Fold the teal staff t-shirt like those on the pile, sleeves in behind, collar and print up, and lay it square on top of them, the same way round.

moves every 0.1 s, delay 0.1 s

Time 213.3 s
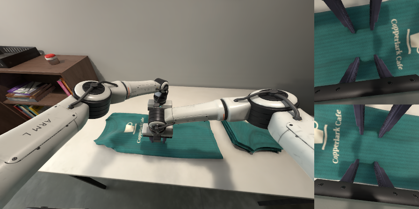C544 R499639320501598517600500493052e569549298 L501638346498598482400500507050e454548305

R499505502 L500506500
R500504501
L500502500
hold
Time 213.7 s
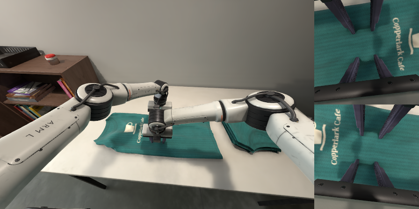C544 R499641321501598518600500494052e568550298 L501640347498598483400500507050e455549305

hold
R501502501500500500495 L500502500500500500497
R501503501500500500490 L500502500500500500490
L500502500500500500490
L500502500500500500490
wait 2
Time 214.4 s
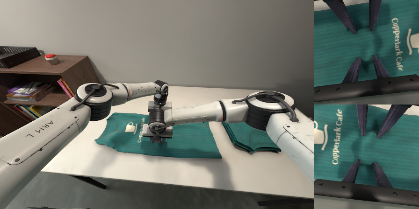C544 R499641321501598518600500494042e569550298 L501641347499599483400500507041e455549305

hold
R501503500500500500495 L500502500499500500497
hold
hold
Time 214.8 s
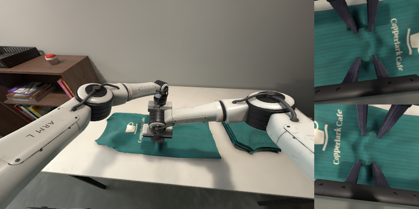C544 R499641321501598518600500494037e569550298 L501641347499598483400500507041e455549305

hold
R501503500500500500496 L499502499500500500495
hold
hold
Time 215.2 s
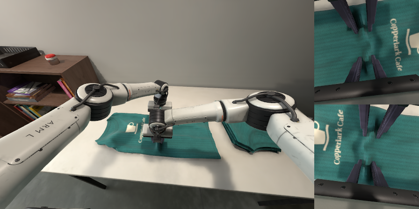C544 R499641321501598518600500494034e569550298 L501641347499599483400500507033e455549305

hold
R501503500500501499494 L500502500500500500495
hold
R500503500499500500500
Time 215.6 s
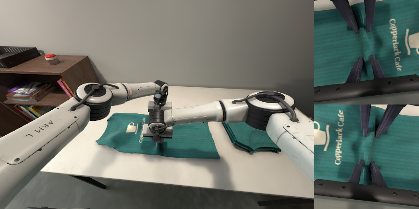C544 R499641322501598518600500493028e568550298 L501641347499599483400500507028e455549305

hold
R501503500500500500495 L499502499499500500495
hold
hold
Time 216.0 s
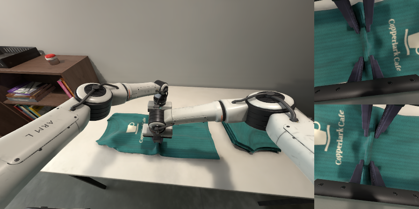C544 R499641322501598518600500494023e568550298 L501641347499599483400500507024e455549305

hold
R501503500500500500495 L500502500500500500495
hold
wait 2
R501503500500500500495 L500502499499500500494
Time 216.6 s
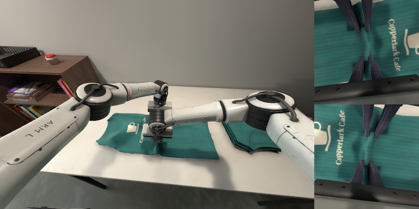C544 R499641322501598518600500494019e569550298 L501641347499599483400500507019e454549305

hold
hold
hold
R500503500499500500495 L500502500500500500496
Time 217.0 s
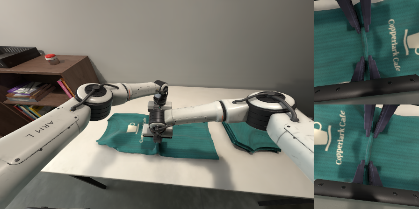C544 R499641322501598518600500494015e569550298 L501641347499598483400500507014e455549305

hold
hold
hold
R501503499500500500496 L499502499500500500497
L499502499500500500497
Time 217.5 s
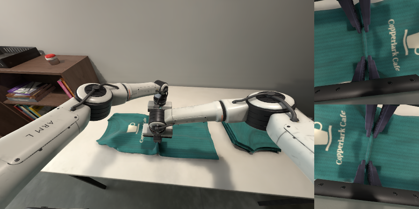C544 R499641322501598517600500494012e569550298 L501641347499599483400500507011e455549305

hold
R501503500 L500502500
hold
hold
